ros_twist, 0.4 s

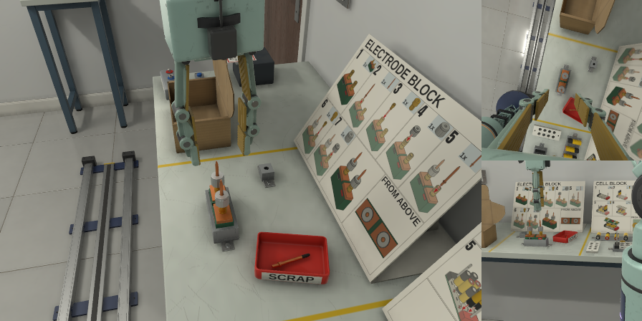R 543 -474 208, 1 0 -100, 11 -99 0, 71. Camera 41 -412 574, 77 -15 -62, -20 -98 -1

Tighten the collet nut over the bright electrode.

twist: {linear: {x: 0.000, y: 0.000, z: 0.022}, angular: {x: 0.00, y: 0.00, z: 0.00}}
gripper: {position: 0.080}
